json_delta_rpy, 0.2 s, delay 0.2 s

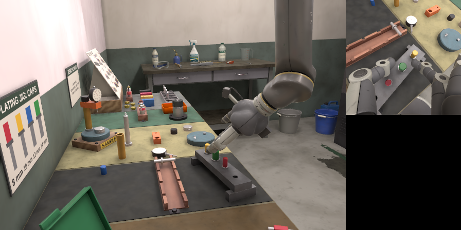R 503 -132 103, 55 -44 -71, -57 -82 7, 36, tips 0 -31 176, 30 120 161, 0 29 178, -30 122 159. Camera 687 592 425, -7 -95 -30, -100 9 -4

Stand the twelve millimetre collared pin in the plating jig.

{"arm": {"position": {"x": 18.6, "y": -8.0, "z": 1.7}, "rotation": {"roll": 2.4, "pitch": 6.2, "yaw": 4.4}}}
